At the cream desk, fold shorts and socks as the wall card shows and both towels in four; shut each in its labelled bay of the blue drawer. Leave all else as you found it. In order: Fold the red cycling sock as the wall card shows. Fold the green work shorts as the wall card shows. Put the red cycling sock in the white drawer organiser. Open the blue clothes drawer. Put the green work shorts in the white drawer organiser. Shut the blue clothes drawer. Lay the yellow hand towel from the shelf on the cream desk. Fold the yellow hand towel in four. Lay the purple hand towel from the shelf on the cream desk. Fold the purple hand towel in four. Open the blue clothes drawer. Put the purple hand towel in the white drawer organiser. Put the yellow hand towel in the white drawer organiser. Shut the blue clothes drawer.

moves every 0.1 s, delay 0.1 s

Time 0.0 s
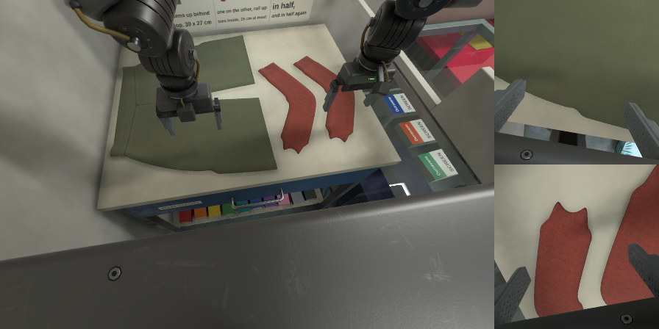C564 R573614352500600500401500486110e622525322 L470612332500600500599500514110e431497311 E491564

hold
E501490
E503465
E506431
E508400
E510384
E509388
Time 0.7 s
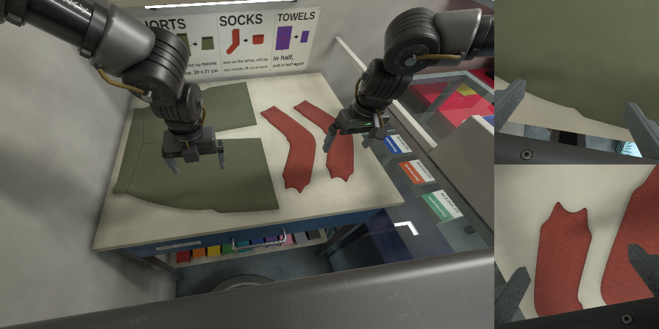C544 R576620345500600500401500488110e624531314 L472618328500600500599500512110e433503308 E493544

E507411
E504446
hold
hold
hold
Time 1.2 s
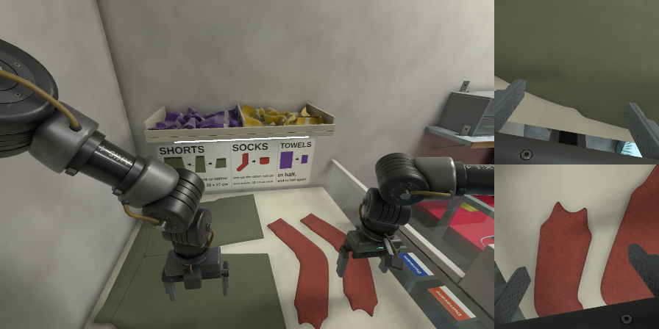C526 R578626341500600500400500490110e626537310 L474625326500600500599500510110e434509306 E494526

hold
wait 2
E497500
E480502
E450506
E415511
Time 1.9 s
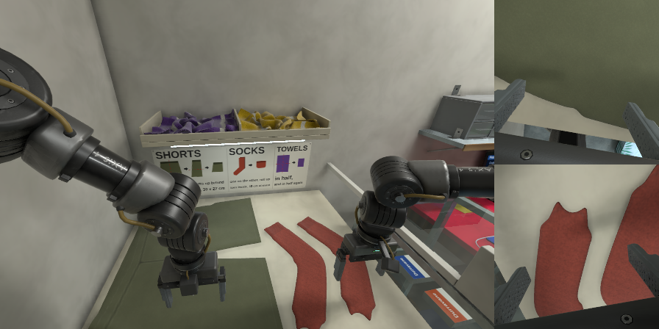C527 R566626349500600500402500480110e616537322 L464624322500600500598500521110e426509299 E488527

E383516
E362519
E352521
E356520
E373517
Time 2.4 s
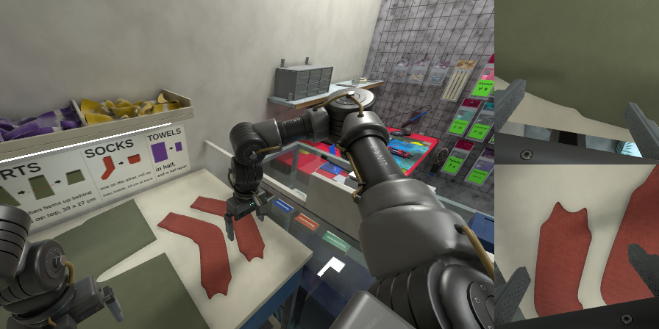C532 R471624361500600500439500421110e527535375 L411622275500600500561500580110e398507233 E447532

E402513
E439508
hold
hold
hold
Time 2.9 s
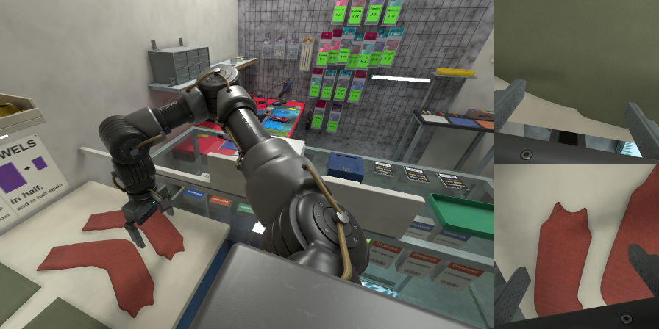C534 R436623348500600500463500407110e486534376 L402622249500600500537500593110e401506205 E431534

hold
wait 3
E509500
E526500
E551500
E578500
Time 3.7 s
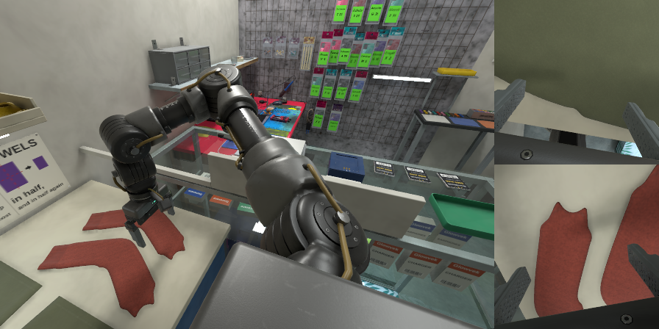C534 R443623352500600500458500409110e494534377 L403622254500600500542500591110e400506210 E434534

E604500
E627500
E647500
E663500
E674500
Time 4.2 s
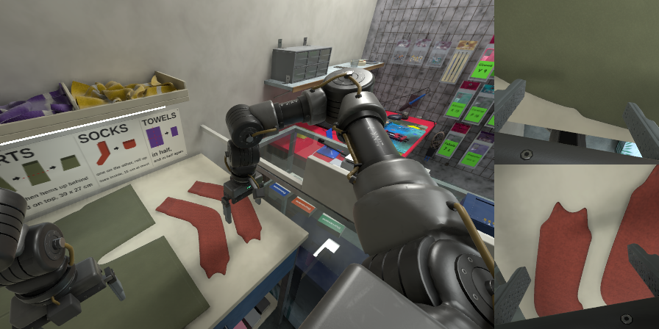C534 R523623364500600500414500449110e579534355 L435622306500600500586500551110e407506271 E469534

E681500
E684500
E681500
E673500
E660500
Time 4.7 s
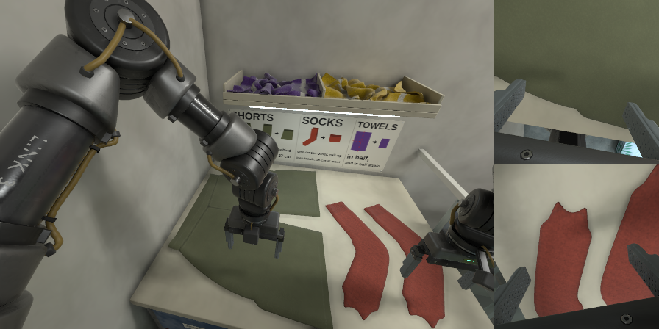C534 R629623279500600500412500548110e650534226 L534622325500600500588500452110e491506332 E528534

E643500
E622500
E598500
E571500
E543500
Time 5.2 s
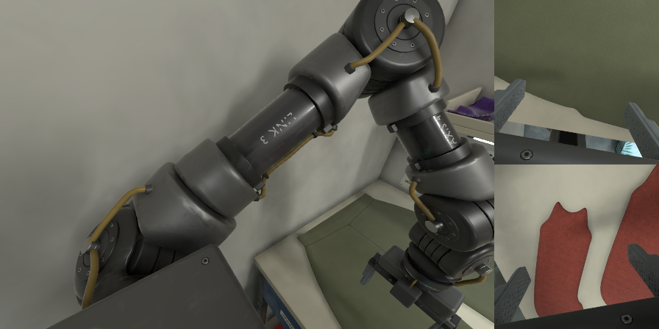C534 R635623199500600500454500589110e623534144 L583622290500600500546500411110e550506320 E563534

hold
hold
hold
hold
hold
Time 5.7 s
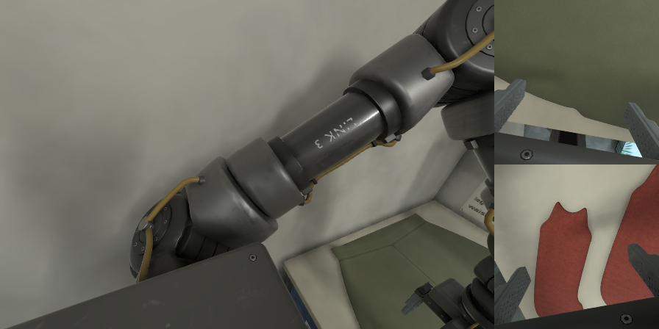C534 R631623185500600500464500593110e613534131 L589622281500600500536500407110e560506315 E569534

hold
E499501
E487504
E462511
E428521
E394531
E368538
E352543
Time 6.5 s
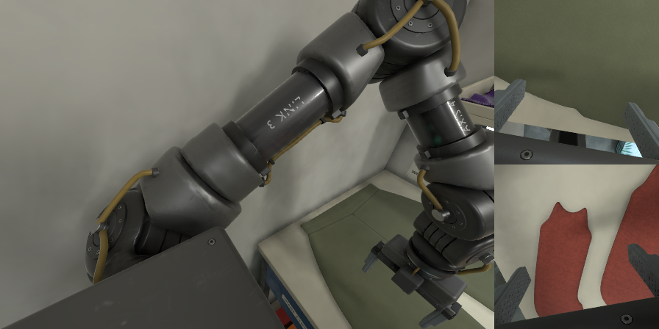C540 R638621226500600500438500579110e637532169 L570620306500600500562500422110e532504329 E551539

E348544
E356542
E375537
E404528
E440518
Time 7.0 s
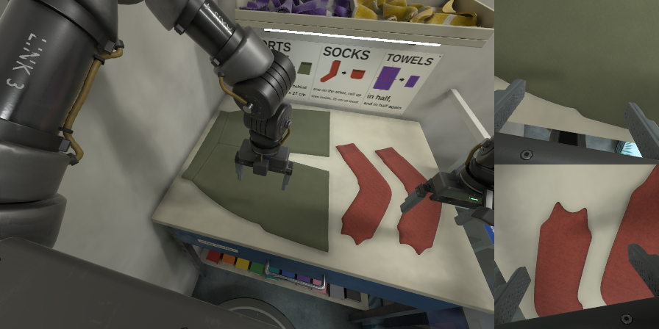C553 R601617326500600500401500512110e640528285 L496615334500600500599500488110e453500324 E506553

hold
hold
hold
hold
hold
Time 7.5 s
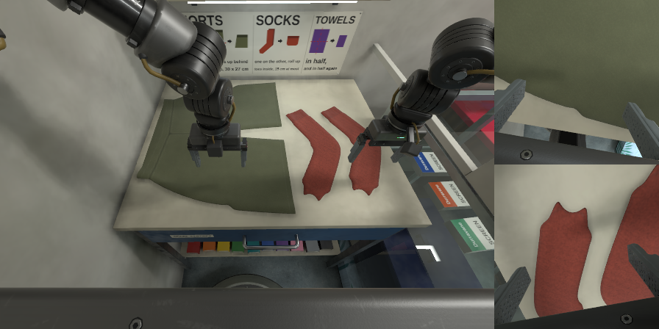C555 R590616337500600500400500501110e634527300 L485615333500600500600500499110e443500318 E500554

hold
R485498503502495501460
R470497505505490501460
R461496507506487501460
R460495507506487502460
R461495507506487502463
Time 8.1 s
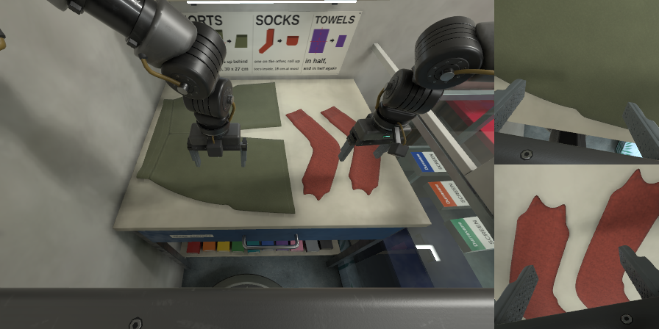C555 R577615339498600507401499486077e628526306 L485615333500600500600500499110e444500318 E500554

R462496507507487502500e480494514
R462496507507487502500e479494514
R461495507506487502500e479495514
R460495507506487502500e479497514
R461496507506487502500e476497514
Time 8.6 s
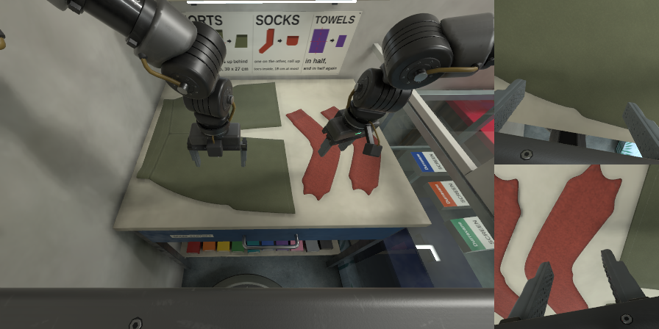C555 R558613343492598516407499464055e617524313 L485615333500600500600500499110e444500318 E500554

R462496507506487502500
R465496506506488502500
R477497504504492501500
R490499502
hold
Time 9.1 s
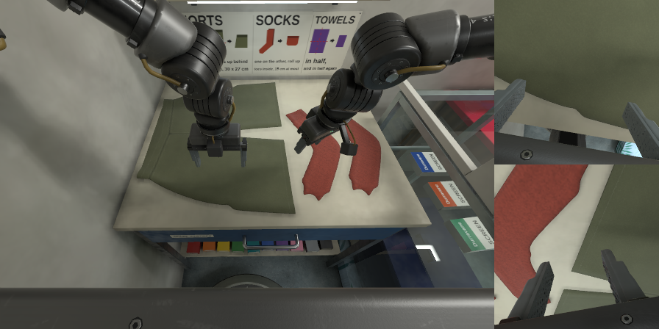C555 R544611346488597522414500450055e609523318 L485615333500600500600500499110e444500318 E500554

R501500500500500501500
hold
hold
B496500502
B484500508
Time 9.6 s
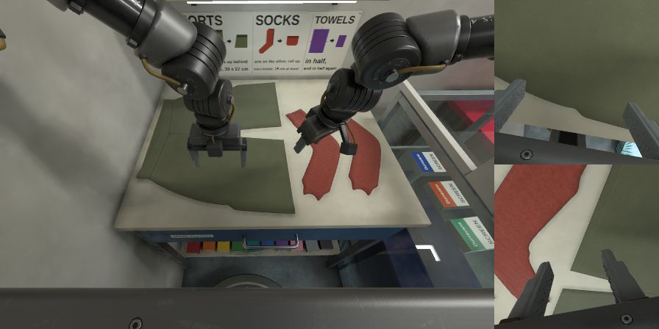C555 R544612346487597522414500450055e609523317 L485615333500600500600500499110e444500318 E500554

B468500516
B454499523
R498496494 B447499526
B447499525
L499500500 B456499520
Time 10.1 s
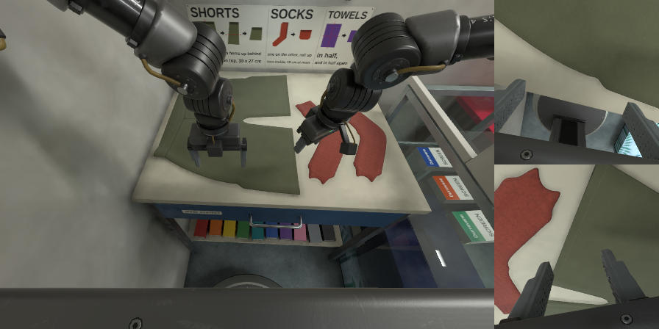C554 R544611346487597523414500450055e610524319 L485614334500600500600500499110e444500320 E500554

B471500514
R502503504 L501502505 B486500505
B491500500
L501501502 B483500499
B468500500
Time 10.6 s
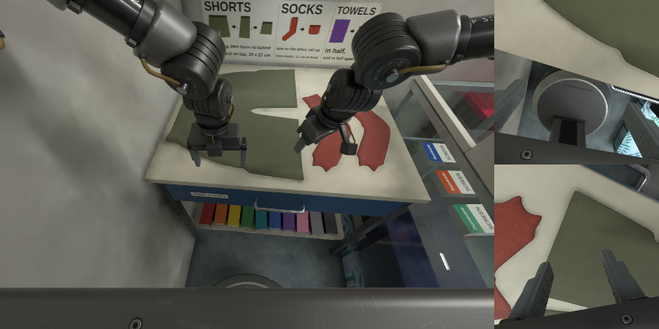C555 R544612345487597522414499450055e609523315 L485615333500600499600500499110e443499316 E500554

B456500500
B446500500
B439500500
B435500500
B435500500
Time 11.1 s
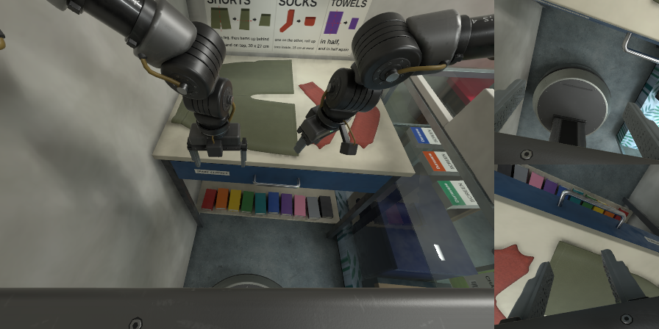C555 R544611346487597522414500450055e609524321 L485615333500600500600500499110e443500322 E500554

B435500500
B440500500
B447500500
B457500500
B468500500
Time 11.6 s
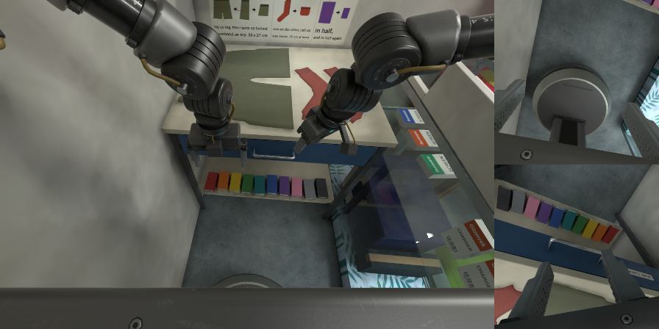C554 R544611346487596523414500450055e609524319 L485614334500600500600500499110e443500320 E500555

B482500500
hold
hold
hold
hold
